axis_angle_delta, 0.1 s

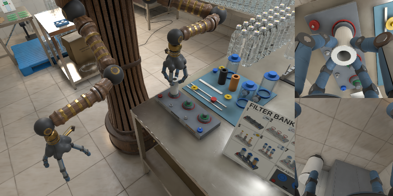R 625 -554 -7, 0 0 -100, 99 -17 0, 195, tips 0 -110 179, 109 0 179, 0 109 179, -109 0 179. L 516 171 161, 0 0 -100, -64 76 0, 43, tips 0 31 178, 31 0 178, 0 -32 178, -32 0 178. Base. Camera 1322 -325 924, -68 26 -69, 43 90 -8

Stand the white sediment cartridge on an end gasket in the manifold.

right position: 0.0 0.0 0.0; middle: 0.0 0.0 0.0
left position: 0.0 0.0 0.9; rotation: -0.35 0.94 -0.02 0.1; gripper: 4.6; thumb: 0.0 0.2 0.0; index: 0.2 0.0 0.0; middle: 0.0 -0.2 0.0; ring: -0.2 0.0 0.0
base: 0.0 0.0 0.0
